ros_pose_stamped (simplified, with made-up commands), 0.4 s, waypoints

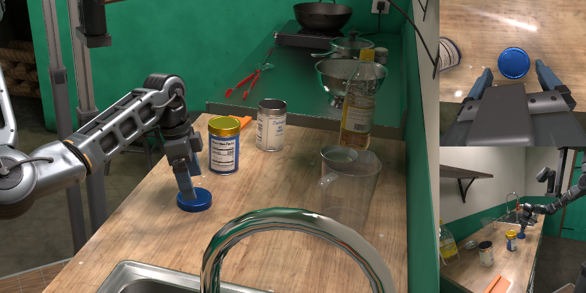R 541 371 53, 12 21 -97, 85 -52 -1, 94. Camera 1445 -39 645, -79 42 -45, 46 89 2
pose: {position: {x: 0.5406, y: 0.3709, z: 0.0532}, orientation: {x: -0.866, y: -0.484, z: -0.107, w: 0.063}}
gripper: {position: 0.0940}

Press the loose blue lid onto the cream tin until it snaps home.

pose: {position: {x: 0.5472, y: 0.3782, z: 0.0198}, orientation: {x: -0.866, y: -0.484, z: -0.108, w: 0.063}}
